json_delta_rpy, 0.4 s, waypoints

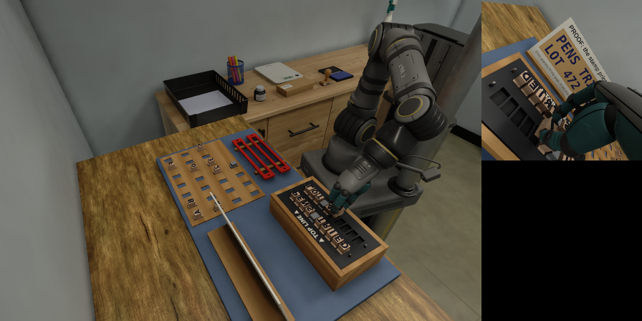R 319 315 116, 11 -12 -99, 97 22 9, 1, tips 19 27 104, 19 51 105, 4 28 69. Base. Camera 601 609 550, -19 -73 -65, -96 27 -1

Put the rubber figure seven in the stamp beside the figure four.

{"arm": {"position": {"x": 0.1, "y": -1.0, "z": -6.0}, "rotation": {"roll": -0.2, "pitch": 0.3, "yaw": -0.2}, "grip": 0.00, "thumb": {"thumb_x": 0.4, "thumb_y": 4.6, "thumb_z": -1.2}, "index": {"index_x": -0.6, "index_y": -4.1, "index_z": -1.4}, "middle": {"middle_x": 0.0, "middle_y": 0.1, "middle_z": 0.0}}, "base": {"forward": -0.1, "left": 0.0, "turn_left": 0.0}}
